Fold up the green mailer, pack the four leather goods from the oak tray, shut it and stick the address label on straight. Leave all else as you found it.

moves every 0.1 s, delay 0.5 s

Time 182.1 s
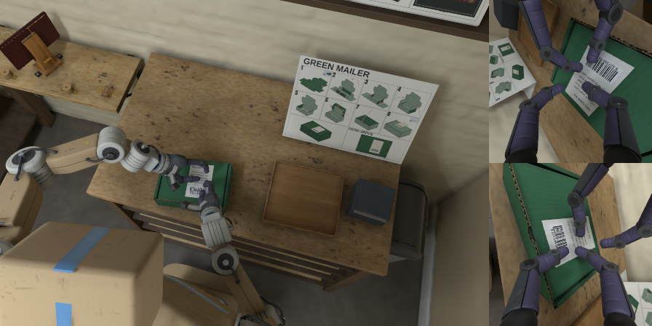C566 R465779349477565572539438568009t500489644i500514647e510757249 L463776361565575508431564467022t500521647i500482647e365717340

R502485496t500493502 L500491500t500508503
R506483492t500503499 L500487499t500508503
R508484488t500509497 L500485498t500506502
R506490490t500509497 L501484498t500499500
L501486499
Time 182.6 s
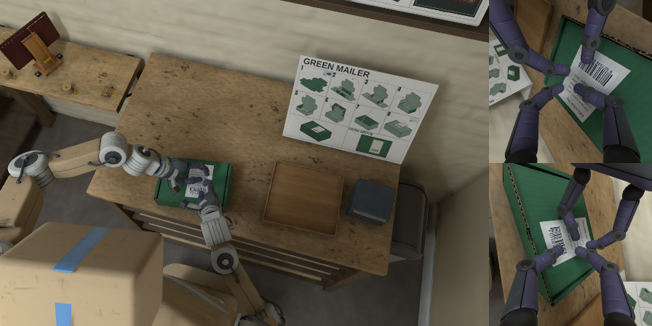C566 R465776349477565572538438568022t500476649i500514647e510757250 L462778360565575508431564467015t500514644i500482647e365719339

R500498499 L501491499t500497499
L500496499
hold
R500499498
hold
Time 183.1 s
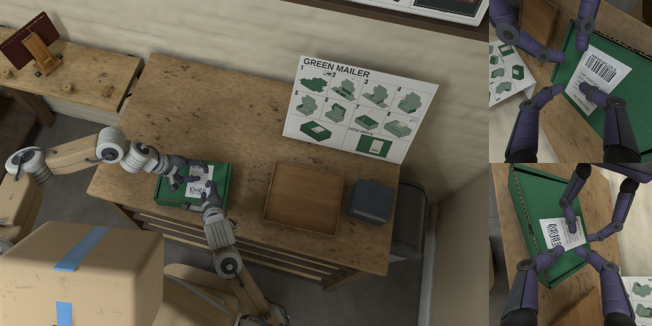C566 R468771346477565572538438568014t500484646i500514647e513757249 L463771361565575509431564467021t500520647i500482647e364716341

hold
hold
R500499498
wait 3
L502500509
L503501519
L503502523
L502504520
L502508512
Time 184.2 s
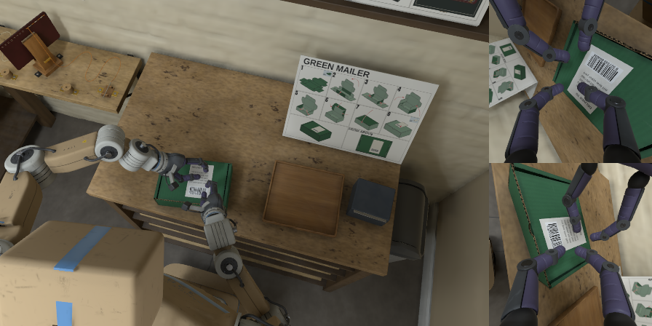C566 R468771346477565572538438568014t500484646i500514647e513757249 L462771361565575509431564467021t500519646i500482647e364716341

R500498498 L501512504
L500514499
L500513498
L500508499e502501500
L500504499t500505502
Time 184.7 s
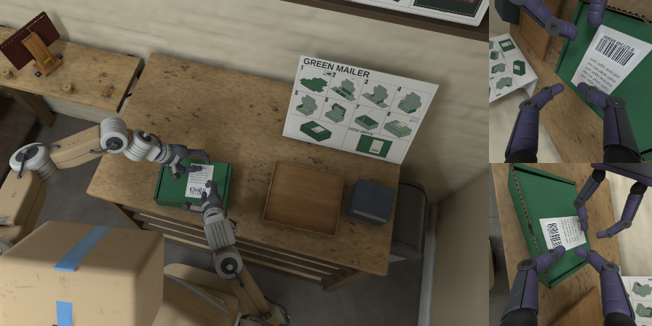C566 R468771346477566572538438568014t500484646i500514647e513757249 L464773370565575508431564467021t500519646i500482647e369715342

L500495499t500508503
L500486499t500509503
L500480499t500509503
L500479498t500502501
L500486498t500498500
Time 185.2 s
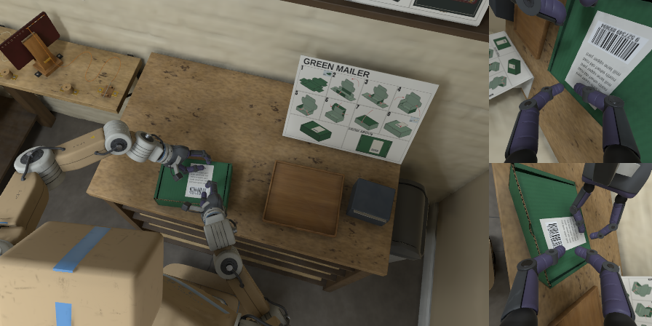C566 R468771346477565572538438568014t500484646i500514647e513757249 L464778370565575508431564467014t500513644i500482647e369716341

Lt500497499
hold
hold
hold
hold
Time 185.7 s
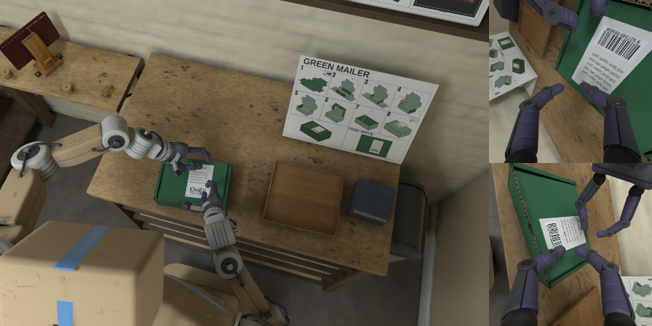C566 R468771346477565572538438568014t500484646i500514647e513757250 L464771370565575509431564467023t500522647i500482647e368713343

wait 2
Re507498505
Re521495513
Re529492518
Re529490520 L500499498
R499498498e526488521
Re523486521
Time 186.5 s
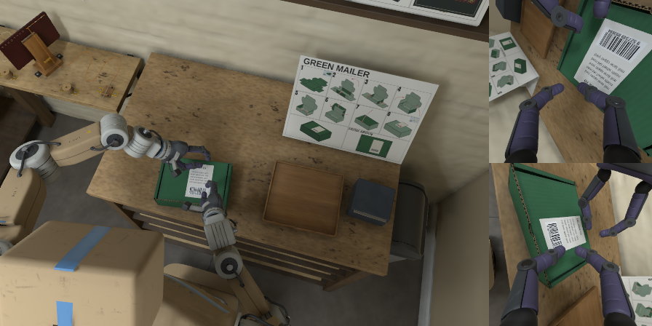C566 R468771346477565572539438568014t500484646i500514647e514757250 L464771370565575509431564467020t500519646i500482647e368713343

R498499498e521484522 L500498499
Re518482524
Re517479526
Re515476527
R500499497t500496500i500505500e513475525 L499497499t500504500i500496500
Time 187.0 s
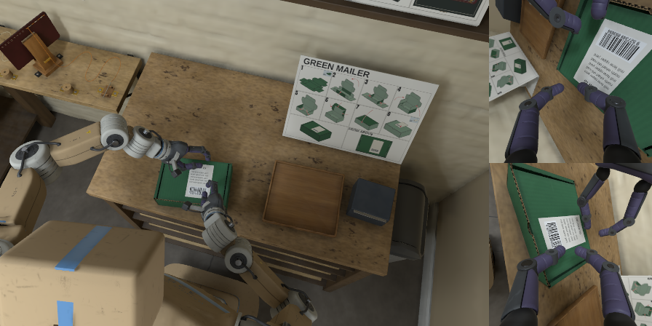C566 R468770346478565573539438568014t500484646i500514647e531750262 L464771370565575509431564467020t500519646i500482647e368713343

R508491492499498500500t500484500i500517500e507490507 L490487499t500516500i500484500
R519480487500497499500t500473500i500528500e500508489 L480474500t500523500i500476500
R526477486502494495500i500523500e500509488 L471471497
R529479489504489491500t500488500e508496497 L465474494
R528482492504486489500e520483504 L459479491
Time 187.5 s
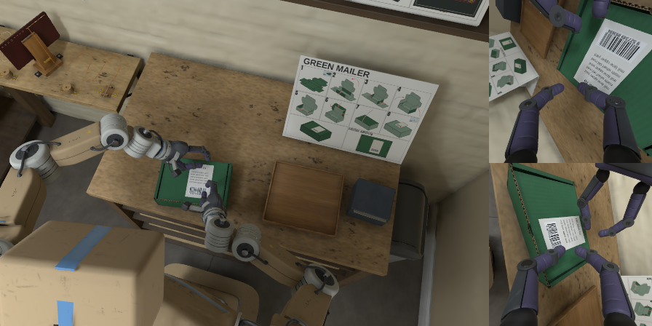C566 R468770346478565573539437568014t500484646i500515647e541738275 L464771370565575509431564467021t500519646i500482647e368713343

R528484493504485488500e531473504 L454482490
R525484493505485488500e533472499 L453483488t500501500
R525483493505485488500 L452483488
R525483493505484488500 L452483487
R525483493505484488500 L452483488
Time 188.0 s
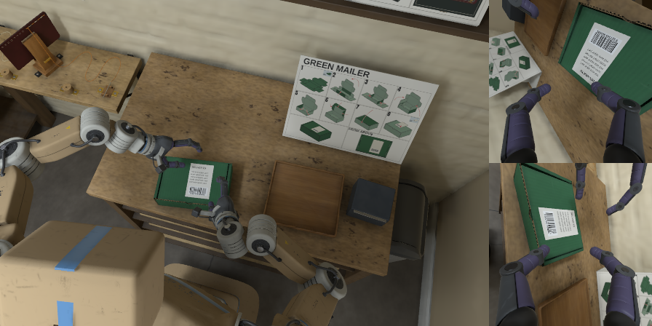C566 R480760340473564572522431569069t500457646i500542647e547737272 L448759369565575509431564466068t500543646i500458647e353707341

R525483493506484488500 L451483488
R524483493506485489500 L454483488
R516488495503490493500 L469488491
hold
R501499500500499500500
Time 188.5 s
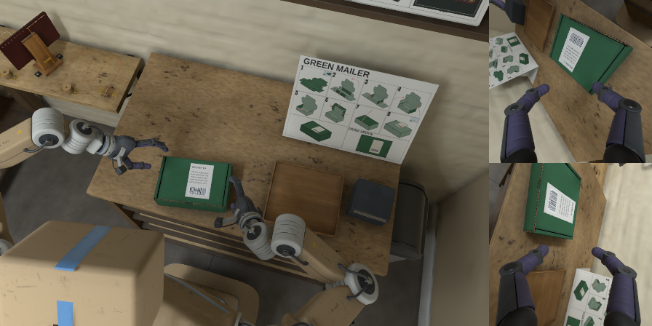C566 R491753337468564570491424565070t500456646i500543647e562725268 L426752365565575509431564466069t500543646i500457647e331700331

hold
hold
L500498498
hold
hold
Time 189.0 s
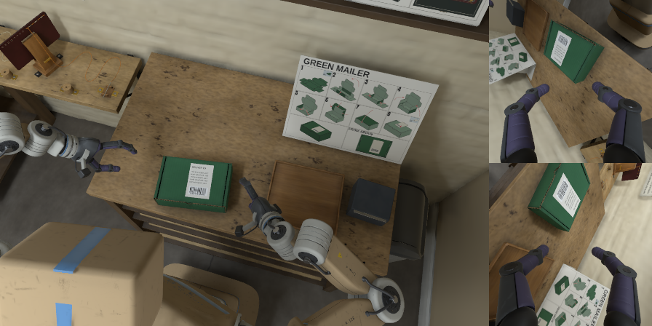C566 R499748335464564568470423557070t500456646i500543647e568720263 L410747361565575509431564466069t500543646i500457647e321696323

hold
hold
hold
hold
hold
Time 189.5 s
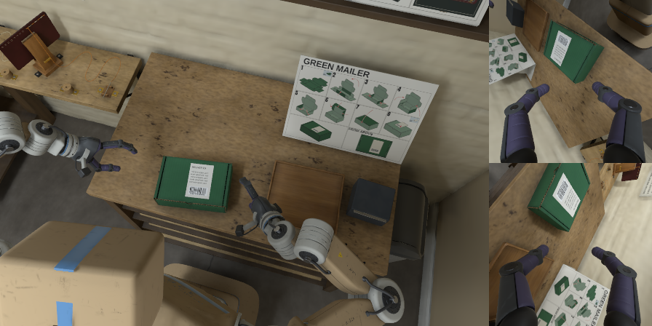C566 R499748335464564568470423557070t500456646i500543647e568720263 L410746361565575509431564466069t500543646i500457647e321696323

hold
hold
hold
hold
hold
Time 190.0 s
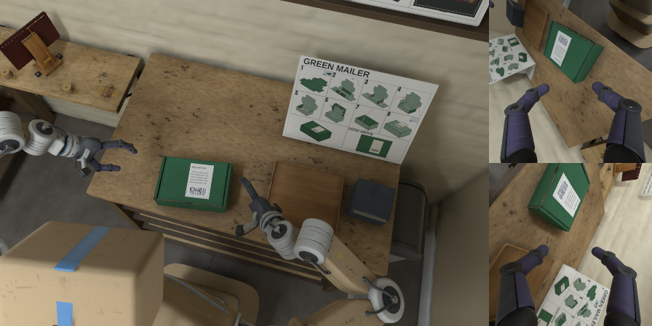C566 R499748335464564568470423557070t500456646i500543647e568720263 L410746361565575509431564466069t500543646i500457647e321696323

hold
hold
hold
hold
hold
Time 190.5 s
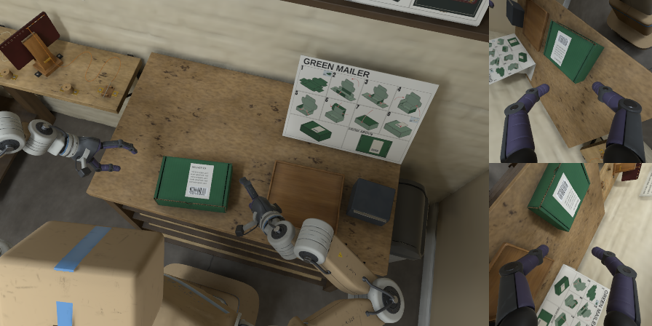C566 R499748335464564568470423557070t500456646i500543647e568720263 L410746361565575509431564466069t500543646i500457647e321696323

done
